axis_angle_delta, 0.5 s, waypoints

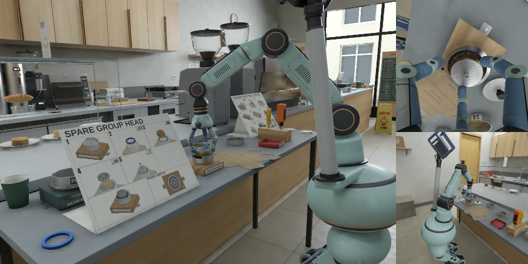R 385 313 95, -9 -2 -100, 98 17 -9, 69, tips 0 -43 146, 37 21 147, -37 21 147. Base. Camera -510 1101 400, 75 -63 -19, -65 -76 -3

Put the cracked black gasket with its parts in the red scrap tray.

position: 0.0 0.0 -1.3; gripper: 7.0; thumb: 0.0 0.0 0.0; index: 0.0 0.0 0.0; middle: -0.1 0.0 0.0
base: 0.0 0.0 0.0
